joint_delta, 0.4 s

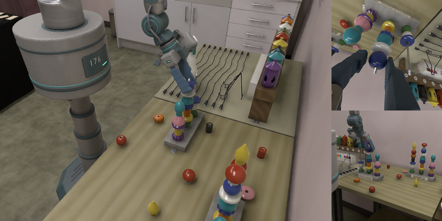R joints -7 47 130 2 -32 -1, 553 61 229, 57 6 -82, -11 99 -1, 48. Torso joints 412. Base. Camera 829 -688 731, -36 69 -62, 89 46 0

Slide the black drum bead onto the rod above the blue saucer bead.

R497467538504495500500 B500500500
